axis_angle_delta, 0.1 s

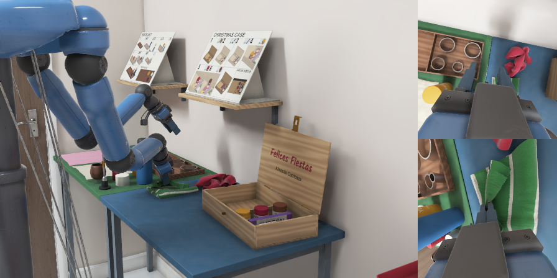R 571 148 46, 39 34 -86, -12 -90 -41, 5. L 687 247 235, 61 -8 -79, -13 -99 0, 50. Base. Camera -522 -1534 662, 61 77 -21, 78 -62 -1

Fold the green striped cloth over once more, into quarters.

right position: 0.1 1.1 -1.0; rotation: 0.79 -0.61 0.00 0.5; gripper: 2.7
left position: 0.0 0.0 0.0
base: 0.0 0.0 0.0
